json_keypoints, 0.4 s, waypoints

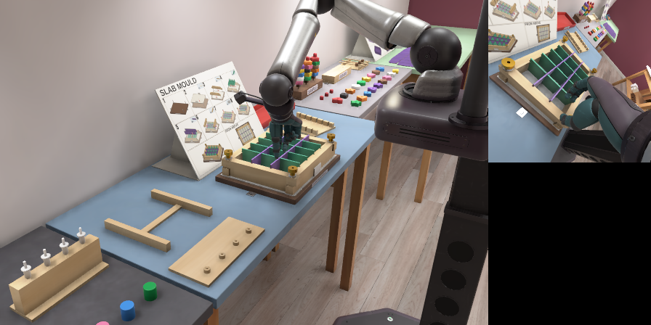R 400 139 990, 0 0 -100, 21 -98 0, 34, tips 15 22 124, 23 71 125, 6 71 125, -10 41 66, -21 40 59. Base. Camera -125 1206 1524, 46 -77 -44, -86 -52 1
{"arm": {"points": [400.4, 139.4, 1110.3, 394.7, 166.0, 990.3, 406.0, 112.9, 990.3], "thumb": [15.1, 22.1, 124.4], "index": [23.3, 71.4, 125.4], "middle": [6.2, 71.2, 125.3], "ring": [-9.9, 40.7, 66.3], "little": [-21.5, 39.5, 59.5]}, "base": [0.0, 0.0, 0.000]}

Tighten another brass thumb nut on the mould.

{"arm": {"points": [449.1, 138.2, 1109.8, 426.0, 152.6, 989.9, 472.1, 124.7, 989.7], "thumb": [15.3, 21.9, 124.6], "index": [23.3, 71.5, 125.3], "middle": [6.5, 71.0, 124.9], "little": [-21.2, 39.5, 59.6]}, "base": [0.1, -0.1, 0.000]}
